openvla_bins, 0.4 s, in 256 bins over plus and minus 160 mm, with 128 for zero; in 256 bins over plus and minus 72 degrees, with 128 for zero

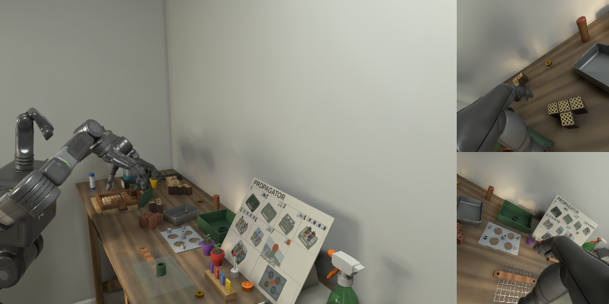R -354 117 1364, 1 97 25, 98 -6 18, 96, tips 15 -12 123, 21 106 124, 4 106 125, -13 107 122, -28 104 102. L -372 152 1822, 0 97 26, -79 16 -59, 96, tips 15 11 123, 24 -105 124, 6 -106 125, -10 -40 66, -21 -39 60. Base. Camera 713, -1 -97 -25

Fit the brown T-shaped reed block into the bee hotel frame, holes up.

128 128 128 128 128 128 255 128 128 128 128 128 128 128 128 128 128 128 128 128 128 128 151 135 118 128 65 111 255 128 128 128 128 128 128 128 128 128 128 128 128 128 128 128 128 128 128
